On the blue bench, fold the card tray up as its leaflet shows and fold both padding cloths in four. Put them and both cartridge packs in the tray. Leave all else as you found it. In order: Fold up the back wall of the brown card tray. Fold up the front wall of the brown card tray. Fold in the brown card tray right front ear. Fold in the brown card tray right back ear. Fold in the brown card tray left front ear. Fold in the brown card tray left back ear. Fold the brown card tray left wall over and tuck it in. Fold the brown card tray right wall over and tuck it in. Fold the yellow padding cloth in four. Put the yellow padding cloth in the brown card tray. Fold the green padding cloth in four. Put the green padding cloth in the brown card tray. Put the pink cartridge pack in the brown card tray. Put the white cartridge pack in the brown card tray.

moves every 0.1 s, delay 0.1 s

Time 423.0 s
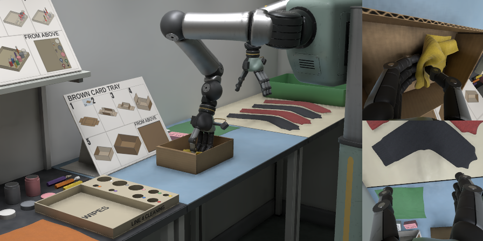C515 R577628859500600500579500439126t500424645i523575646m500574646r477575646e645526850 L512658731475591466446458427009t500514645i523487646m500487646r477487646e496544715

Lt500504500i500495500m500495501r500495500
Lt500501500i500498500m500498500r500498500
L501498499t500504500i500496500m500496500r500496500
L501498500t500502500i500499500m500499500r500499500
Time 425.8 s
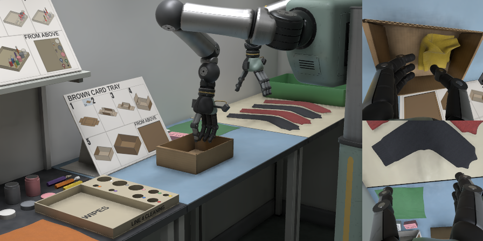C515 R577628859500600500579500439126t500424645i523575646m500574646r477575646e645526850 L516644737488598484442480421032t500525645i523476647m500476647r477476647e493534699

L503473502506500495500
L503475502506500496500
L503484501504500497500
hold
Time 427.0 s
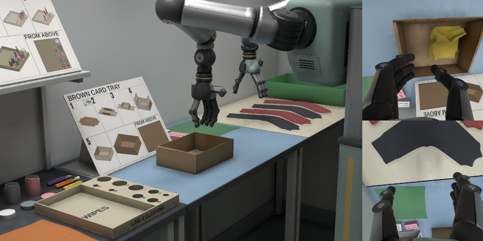C515 R572630859500600500579500439119t500432647i523569648m500569648r477569648e641527849 L517633747495600494429493430034t500527645i523475647m500475647r477475647e493528691

R489505497t500498497i500499498m500499498 L502500522501512499500m500499500
R489504497t500501498i500497499m500497499r500497499 L501499522501512499500t500502500i500498500m500498500r500498500
R489504497t500503500i500496500m500496500r500496500 L500499523501512499500m500499500r500499500
R489505498t500504500i500495500m500496500r500495500 L501500523501512499500t500502500i500498500m500498500r500498500
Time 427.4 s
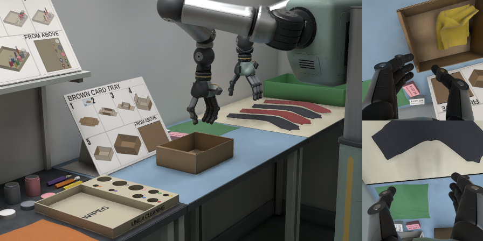C515 R567633858500600500579500439116t500432645i523566647m500565647r477566647e635529848 L517633757496600496417495444038t500529645i523473647m500473647r477473647e494528699

R489506498t500504500i500495500m500495500r500495500 L501500522501512499500i500499500r500499500
R490505497i500495500r500496500 L501500522501512499500t500502500i500498500m500498500r500498500
R490505497t500503500i500496500m500496500r500496500 L501500523501512499500i500499500r500499500
R489505498t500503500i500496500m500496500r500496500 L501500523501512499500t500502500i500498500m500498500r500498500
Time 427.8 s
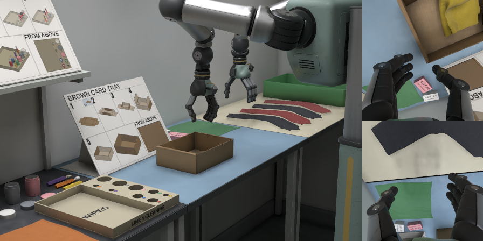C515 R562635857500600500579500439107t500436645i523560647m500560647r477561647e630531846 L517634768497600498408496460041t500530645i523471647m500471647r477471647e496528707

R489505498t500503500i500496500m500495500r500495500 L500500523501512499500i500499500m500499500r500499500e507498521
R489505498t500503500i500496500r500496500 L500500522501512499500t500503500i500498500m500498500r500497500
R490505498t500504500i500496500m500496500r500495500 L500500522501512499500t500501500i500499500m500499500r500499500
R490505497i500496500m500496500 L500502522501512499500t500502500i500497500m500497500r500497500
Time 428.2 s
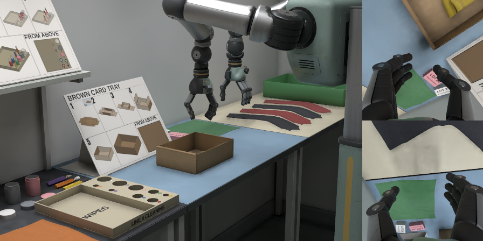C515 R557638857500600500579500439099t500439645i523556647m500556646r477556647e624534844 L517634778498600499403498478045t500532645i523470647m500470647r477469647e498527715

R489505497t500504500i500495500m500495500r500495500 L499503522501512499500i500499500m500499500r500499500
R489505498t500504499 L498504521501512499500t500502500i500498500m500498500r500498500
R489505498t500504499i500495500m500496500r500496500 L498504521500512499500
R489505498t500504500m500496500r500496500 L497505521500512500500
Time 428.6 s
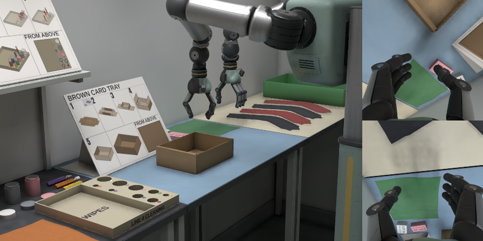C515 R551641856500600500579500439090t500444645i523551647m500551646r477551647e619536841 L516636788500600500400500496048t500534645i523468647m500468647r477468647e501528723

R490504498t500504500i500495500m500495500r500495500 L497506521500511500500
R490504497t500504500m500496500r500496500 L497507521501512500500
R489505497t500505500i500495500m500495500r500495500 L496507520501512500500
R489505497t500505500 L495507519500512501500
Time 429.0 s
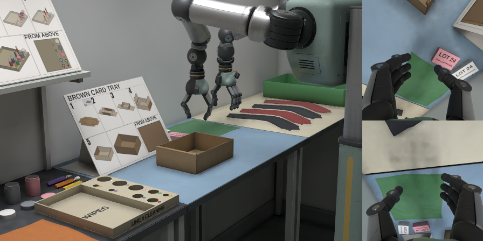C515 R546643855500600500579500439081t500448645i523546647m500546646r477546647e614539838 L515639798501600500401501515049t500534645i523467647m500467647r477467647e505530732

R489505498t500506500i500495500m500495500r500495500 L495508520500512501500
R490505498 L496509520501512500500
R490505498t500505500i500495500m500495500r500495500 L496509520501512500500
R490505498 L495508520500512500500
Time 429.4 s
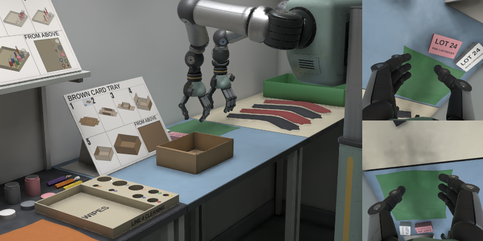C515 R541646855500600500579500439071t500453645i523541647m500541646r477541647e608543833 L512643807500600500406500533049t500534645i523467647m500467647r477467647e510533740

R490505497t500505500i500495500m500495500r500495500 L495508520500512500500e516517521
R490505497t500505500i500496500 L495509520501512500500e514521518
R490505497t500505500i500495500m500495500r500495500 L495509520501512500500e517521519
R489504497t500505500i500496500 L495508520500512500500e522523522
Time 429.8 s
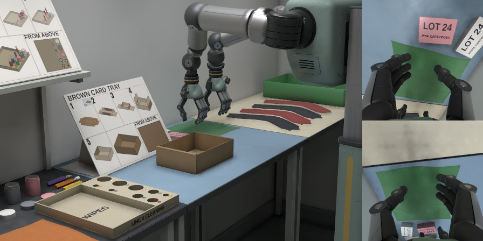C515 R536649854500600500579500439061t500458645i523536647m500537646r477536647e602547827 L509647816500600500413500550049t500534645i523467647m500467647r477467647e516539748

R491504497t500505500 L496508518500511501500e523523521
R495501498t500505500 L499505511e516516513
R500500498t500503500i500498500m500498500r500498500 L500501502501502501500
Rt500509498i500495499m500495499r500494499
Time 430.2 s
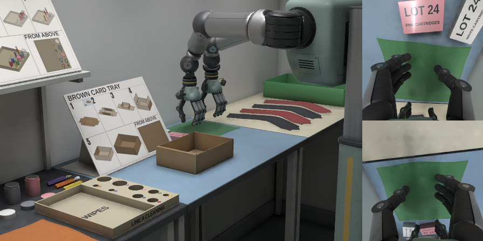C515 R532650854500600500579500439053t500463645i523533647m500534646r477534647e596551821 L508651823500600500420500560049t500534645i523467647m500467647r477467647e523547755

Rt500502500i500499500m500499500r500499500 L501498498500500500500
Ri500501500m500501500r500501500
hold
hold
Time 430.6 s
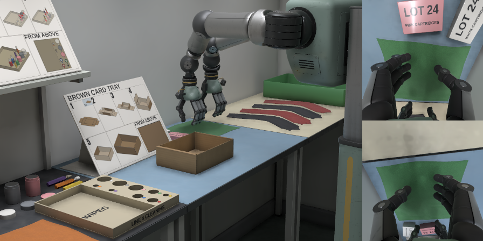C515 R532650853500600500579500439048t500466645i523532646m500532646r477532646e596552821 L508650823500600500421500561049t500534645i523467647m500467647r477467647e523546755

hold
R504499498
R505498498 L501499497
hold
hold
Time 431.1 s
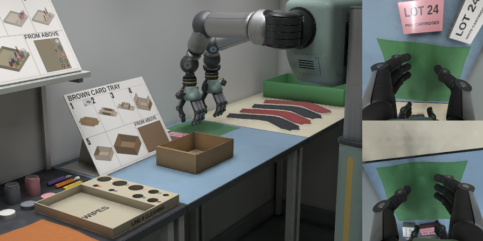C515 R532650854500600500579500439050t500465645i523532646m500533646r477533646e597551822 L508650823500600500421500561049t500534645i523467647m500467647r477467647e523546755

hold
hold
L501499499e504508502
Le503514502
L502499499e503516502
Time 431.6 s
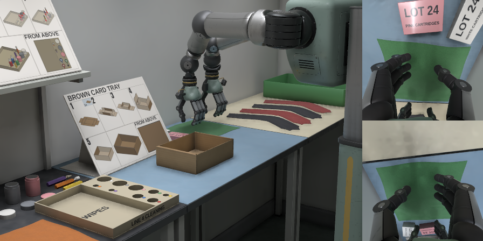C515 R532650853500600500579500439050t500465645i523532646m500533646r477533646e597551822 L507650823500600500421500561049t500534645i523467647m500467647r477467647e523547755

Le504514503
R502506499 L501505498
R502515499499500500500 L500514498500500499500
R502520499499500499500 L501519499499500499500
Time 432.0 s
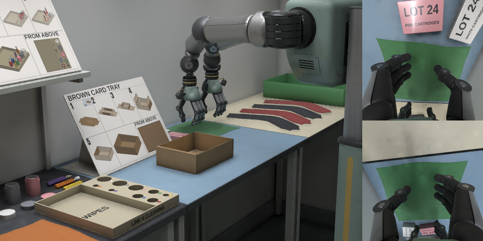C515 R532651854500600500579500439050t500465645i523532646m500533646r477533646e597552821 L507651823500600500420500561049t500534645i523467647m500467647r477467647e523552755

R501519500 L500519500499500499500
R501512498500500500500 L500512499
L501504498
R503499498500500500500 L502499498
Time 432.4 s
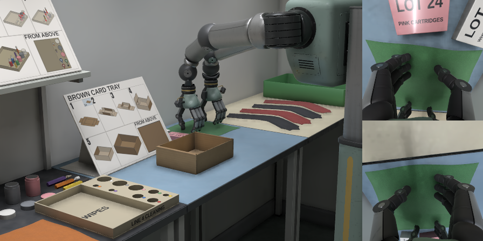C515 R532660854501600499579498439050t500465645i523532646m500533646r477533646e593561814 L507659823502600499421502561049t500534645i523467647m500467647r477467647e528558758

hold
hold
R503500499 L501501498
R503502499 L501503498
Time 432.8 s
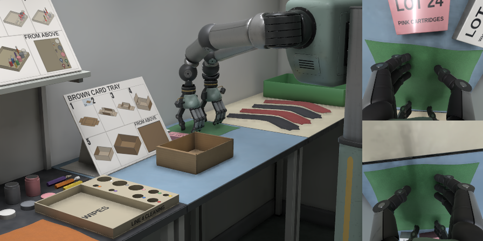C515 R532660854502600499579498439050t500465645i523532646m500533646r477533646e593562814 L507659823502600499421502561049t500534645i523467647m500467647r477467647e528559758

R503503498 L501503497
R503503498 L501502497
R503503498 L501503497
R503502498 L502503498
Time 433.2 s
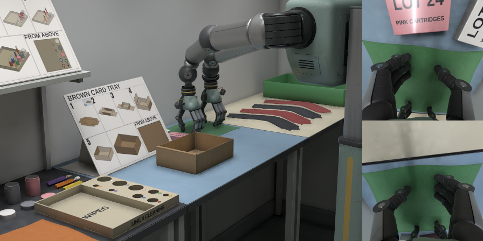C515 R532661854502600498579498439050t500465645i523532646m500533646r477533646e593564813 L507661823502600499421502561049t500534645i523467647m500467647r477467647e529560758

hold
Lt500501500
hold
R503499498 Lt500502500
hold
R503500498
hold
L502501497500500500500t500502500
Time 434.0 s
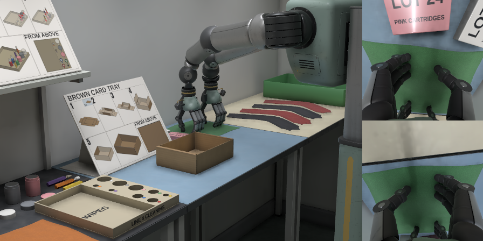C515 R532662854501600499579498439049t500466645i523533646m500533646r477533646e593564812 L507661823501600499420501561049t500534645i523467647m500467647r477467647e530560759

R503501498
hold
L502501497500500500500
Lt500502501
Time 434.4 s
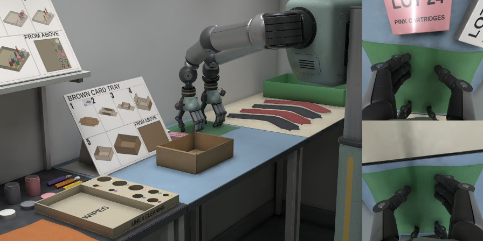C515 R532662854501600499579498439049t500466645i523533646m500533646r477533646e593565812 L507662823501600499420501561049t500534645i523468647m500467647r477467647e529560758

Rt500498501 Li500499500
Rt500501500i500499500m500499500r500499500 Lt500500501i500501500m500501500r500501500
Rt500503500 Lt500497500i500502500m500502500r500502500
Rt500509499i500495500m500496500r500495500 Lt500491498i500505499m500505499r500505499
Rt500515497i500492499m500492499r500492499 Lt500485497i500508499m500508499r500508499
Rt500518495i500490498m500490498r500490498 Lt500483495i500509498m500509498r500509498
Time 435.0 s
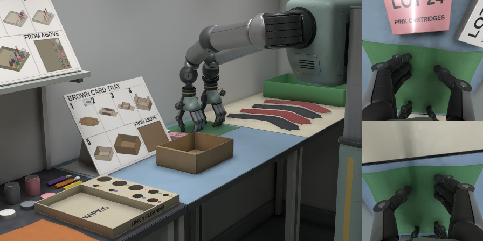C515 R531662854501600499579499439046t500468644i523532646m500532646r477531646e593565812 L507662823501600500420501561046t500533645i523469646m500469646r477469646e529560758

Rt500516495i500490498m500490498r500490498 Lt500486497i500509499m500508499r500508499
Rt500508499i500494500m500494500r500494500 Lt500494499
Rt500487504i500506502m500506502r500507502 Lt500499501
Rt500487505i500507503m500505502r500507503 Lt500502502i500501501m500501501r500501501
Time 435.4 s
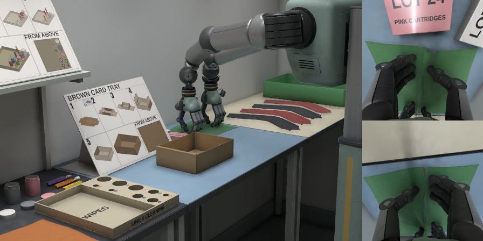C515 R532663854502600499579498439018t500485640i523521645m500521645r477521645e593565812 L507662823501600499420501561021t500517641i523479645m500478645r477478645e529560758

Ri500508502m500506501r500508502 Lt500506502i500497501m500498501r500498501
Rt500494501m500503501 Lt500509502i500494501m500495501r500495501
Rt500496501i500504501m500501500r500504501 Lt500509502i500494501m500494501r500494501
Rt500496501 Lt500509502i500494501
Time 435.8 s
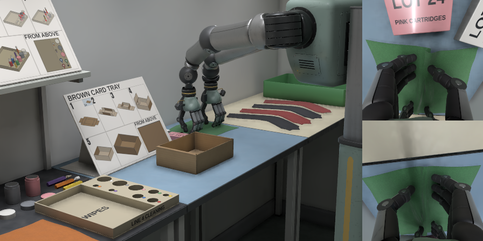C515 R532662854501600499579498439035t500474644i523527647m500527646r477527647e593565812 L507662823501600499420501561025t500521643i523478646m500478646r477478646e529560758

Lt500507502m500496501r500496501
Rt500499500i500499500r500499500 Lt500501501i500499501m500500501r500499501
Rt500506499i500496499m500497500r500496499 Lt500495499i500503500m500503500r500503500
Rt500513497i500492498m500494499r500492498 Lt500488497i500507499m500507499r500506499
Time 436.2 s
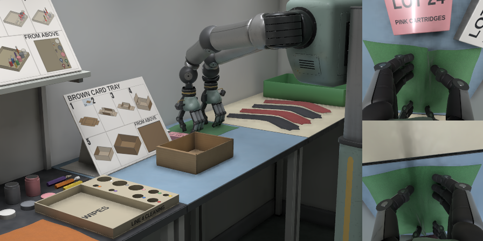C515 R532662854501600499579498439037t500472645i523528647m500527646r477528647e593565812 L507661823501600499420501561035t500527645i523474647m500474647r477474647e529560758

Rt500517495i500490498m500492498r500490498 Lt500485496i500508498m500508498r500508498
R503500498t500513496m500493498 Lt500490498r500506499
Rt500505499m500496500 Lt500497500i500503500m500503500
Lt500501501
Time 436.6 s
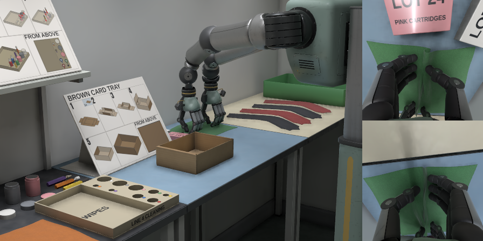C515 R532663854502600498579498439014t500487641i523519645m500519645r477519645e593565812 L507662823501600499420501561015t500514642i523481645m500481645r477481645e529560758

Rt500495502i500501501m500501501r500501501 Lt500505502i500499501m500499501r500499501
Rt500492503m500501501 Lt500506502i500499501
Rt500492503m500502501r500502501 Lt500506502m500498501
Rt500496502i500501501m500501501r500501501 Lt500503502m500499501r500499501
Rt500499501 Lt500501501
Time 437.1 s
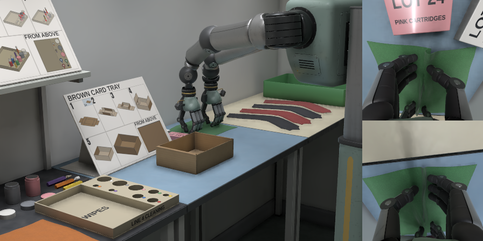C515 R532662854502600499579498439020t500482643i523519646m500519646r477519646e593565812 L507662823501600499420501561019t500518643i523481646m500481646r477481646e529560758

Rt500507498i500497499m500496499r500497499 Lt500493498i500503499m500503499r500503499
Rt500513495i500493498m500493498r500493498 Lt500487495i500507498m500507498r500507498
Rt500514495i500493498m500492498r500492498 Lt500487495i500508498m500508498r500507498
Rt500508497m500495499r500495499 Lt500492497i500505499m500505499
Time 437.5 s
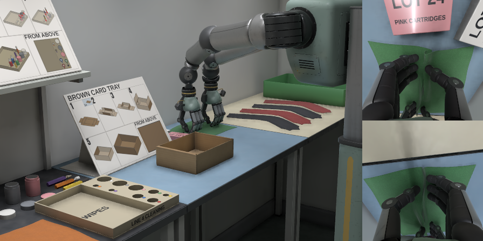C515 R532663854502600499579498439009t500488641i523515645m500515645r477515645e593565812 L507662823501600499420501561010t500512642i523485645m500484645r477484645e529560758

Rt500490504i500504502m500504502r500504502 Lt500498500i500502500r500502500
Lt500502502i500500501m500500501r500500501
Rm500506502 Lt500504503i500499501m500499501r500499501
Rt500494502i500504501m500504501r500504501 Lt500505503i500498501
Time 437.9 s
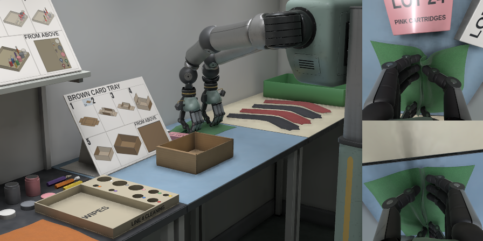C515 R532662854501600499579498439014t500485643i523516646m500516646r477516646e593565812 L507662823501600499420501561003t500508641i523488645m500487645r477487645e529560758

Ri500503501m500504501 Lm500499501r500499501
R503498498t500497501r500503501 L501499498
Ri500502501 Lt500502501i500499501
Ri500501501m500501501r500500501
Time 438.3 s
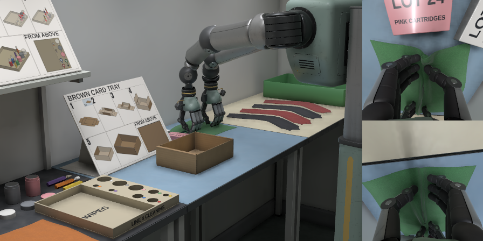C515 R532662854502600499579498439021t500481645i523519647m500519647r477519647e593564812 L507662823501600499420501561008t500512643i523486645m500486646r477486646e529560758

Ri500500501m500499500r500499500 L502499498
Ri500499500
Rt500500501
Rt500501500
Re499506496 Lt500501501
Re498511492 Lt500503501r500499501
R503498497 L501500498t500504501i500499501m500499501
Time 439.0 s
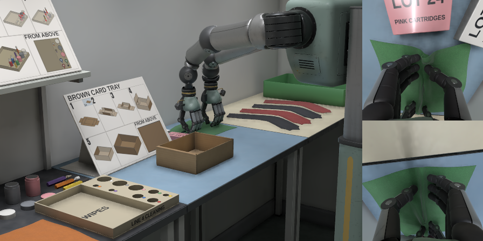C515 R532662854502600499579498439021t500480645i523518647m500519647r477518647e592565812 L507662823501600499420501561009t500513644i523486646m500486646r477486646e529560758

R503497497
R503496499 L502501497t500503501
Lt500503501
Lm500499500
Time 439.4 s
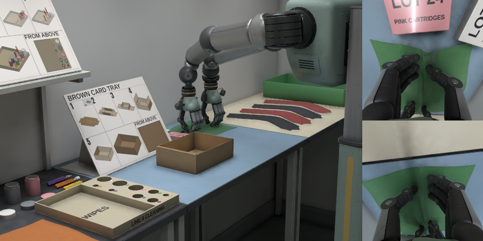C515 R532662854502600499579498439020t500481645i523518647m500519647r477518647e592566811 L507662823501600499420501561012t500516644i523486646m500486646r477485646e529560758

Lt500502501
Rt500497500i500502500m500502500r500502500
hold
Ri500502500
Rt500500499i500500499m500499500r500500499
Rt500497500i500503500m500503500r500503500 Lt500499500i500501500m500501500r500501500
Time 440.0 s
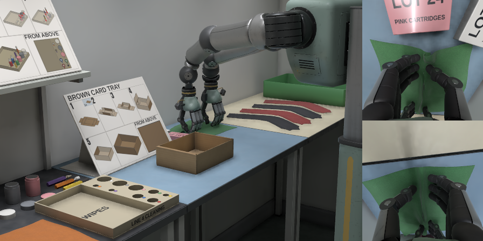C515 R532661854502600499579498439024t500478645i523520646m500520647r477520646e592566811 L507662823501600499420501561013t500516645i523486646m500485646r477486646e529560758

Lt500495498i500502499m500502499r500502499
Ri500503500 Lt500492497i500504499m500504499r500504499
Rt500499500i500501500m500500499r500501500
Rt500497500i500503500m500503500r500503500 Lt500492497i500504499m500505499r500504499
Rt500496500i500503500r500503500 Li500503499r500503499
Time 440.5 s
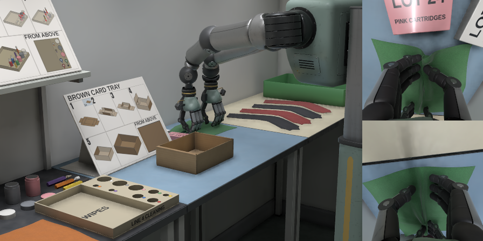C515 R532662854502600499579498439029t500476645i523522647m500522646r477523647e592566811 L507662823501600499420501561003t500510642i523489645m500489645r477489645e529560758

Ri500503500r500503500 L501500498t500497499
Rt500498500m500502500 Lt500500501i500501500m500501500r500501500
Lt500502501i500499501r500499501
Lt500503502m500499501
Rt500497500i500503500m500503500r500503500
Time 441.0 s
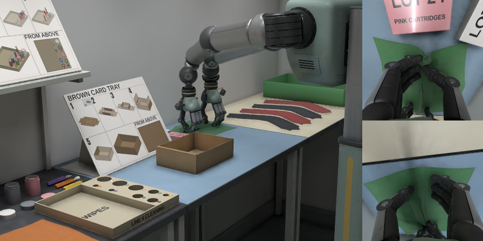C515 R532661854502600499579498439036t500473645i523526647m500526647r477526647e592566811 L507662823501600499420501561001t500509642i523491645m500490645r477491645e529560758

Lt500503502i500499501r500499501
hold
Rt500499500i500500499m500500499r500500499 Li500499501
Rt500497500i500503500m500503500r500503500
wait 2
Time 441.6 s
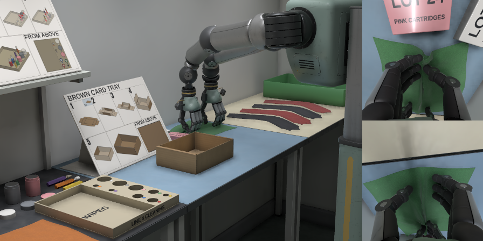C515 R532661854502600499579498439042t500469645i523529646m500529646r477529647e592566811 L507662823501600499420501561003t500510644i523491646m500489646r477490646e529560758

Rt500499500i500501500m500501500r500501500
Rt500497500i500503500m500503500r500503500 Lt500502501
Rt500497500i500503500m500503500
hold
Rt500499500i500500499m500500499r500500499
Rt500497500i500503500m500503500r500503500
Rt500496500
Rr500503500
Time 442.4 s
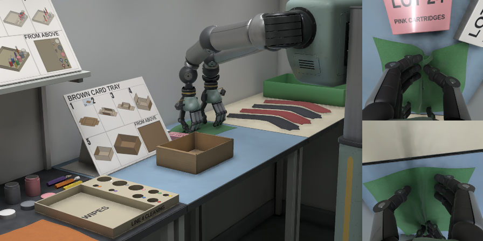C515 R532662854502600499579498439050t500465645i523533646m500533646r477533646e592566811 L507662823501600499420501561004t500511644i523491646m500489646r477490646e529560758

Rt500499500i500501500m500501500r500501500
Rt500497500i500503500m500503500r500503500
Rt500497500i500504500m500504500r500503500
Rm500503500r500503500
Rt500498500i500502500
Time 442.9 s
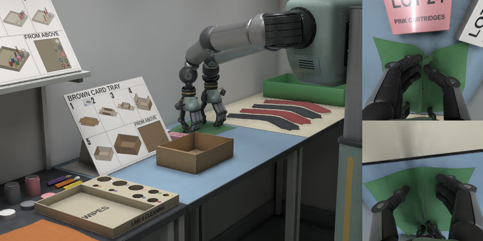C515 R532662854502600499579498439058t500461645i523537647m500537647r477537647e592566811 L507662823501600499420501561004t500511644i523491646m500489646r477490646e529560758

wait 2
R503499498
R503501498e503493508
R503501497499500500500e504490510
hold
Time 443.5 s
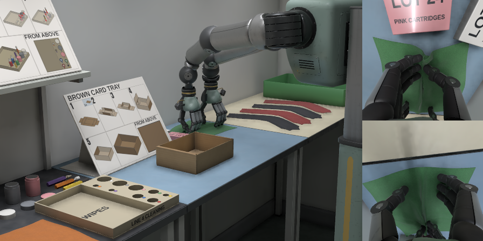C515 R532662854502600499579498439061t500460645i523539647m500538647r477538647e593565812 L507662823501600499420501561004t500511644i523491646m500489646r477490646e529560758

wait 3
Lm500499501r500499501
Lt500501500
Lt500497499i500501500m500501500r500501500
Lt500494498i500503499m500503499r500502499
hold
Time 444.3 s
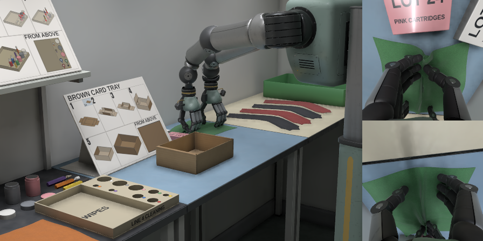C515 R532662853502600498579497439061t500460645i523539647m500538647r477538647e593563814 L507662823501600499420501560003t500510644i523491646m500489646r477491646e529560758

Lt500491496i500504498m500505498r500504498
Rt500499500 Lt500491496i500504498r500504498
R503498498 Lm500505498r500504499
R503497498 L502499497i500502500
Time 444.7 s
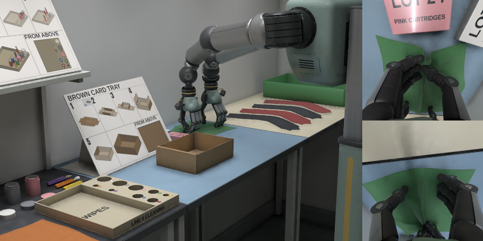C515 R532662853502600498579497439061t500460645i523539647m500538647r477538647e593563814 L507662823501600499420501560000t500506643i523495644m500490646r477494644e529560758

R503496499 L502498497i500502500
R502495499 L501497497m500506498
L501497498t500493497
Lm500507498r500501500
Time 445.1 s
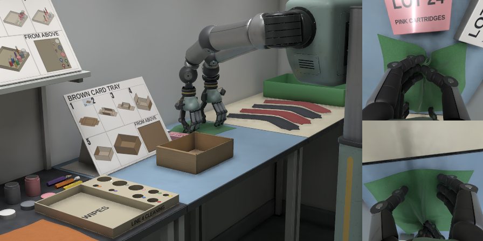C515 R532661854502600498579497439062t500459645i523539647m500538647r477538647e593562814 L507661823501600499420501561000t500505642i523496644m500489646r477496644e529560758

Li500501500r500501500
Li500502500
Lt500495498m500507498r500501500
Lr500501500
hold
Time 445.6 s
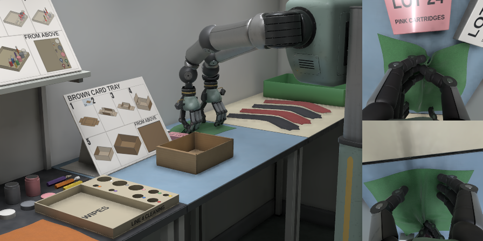C515 R532661854502600498579497439062t500459645i523539647m500538647r477538647e593562814 L507661823501600499420501561000t500502641i523498644m500489647r477497644e529560758

L502498497i500501500r500502500
Lt500495498m500509497
hold
L501499497i500501500
hold
R503498498 Lt500494498i500502500r500501500
